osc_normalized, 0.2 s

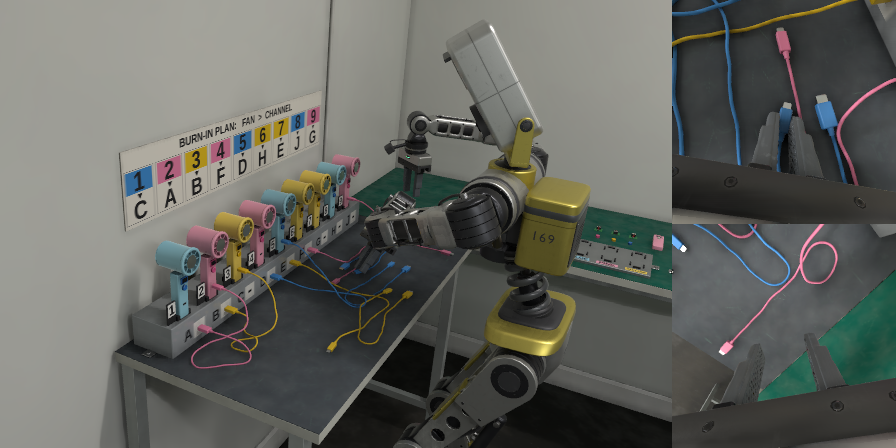R 405 -359 163, -1 1 -100, 83 -55 -1, 42. L 417 -70 16, 27 55 -79, 90 -44 0, 11. Base. Camera -254 1376 808, 43 -82 -39, -87 -49 6

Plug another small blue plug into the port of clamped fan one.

[0.000, 0.000, 0.000, 0.000, 0.000, 0.000, 0.23, -0.003, -0.002, 0.025, 0.000, 0.000, 0.000, 0.90, 0.000, 0.000, 0.000]
